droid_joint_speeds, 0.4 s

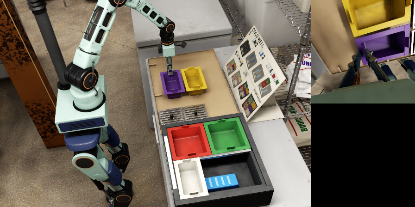R joints -44 39 -12 104 12 38 26, 433 283 87, 0 0 -100, 0 -100 0, 20. Torso joints 431. Base. Camera 290 -1151 1316, 2 70 -72, 99 -12 -9

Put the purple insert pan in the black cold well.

[0.00, 0.00, 0.00, 0.00, 0.00, 0.00, -0.01, 1.00, 0.000, 0.000, 0.000, 0.000]
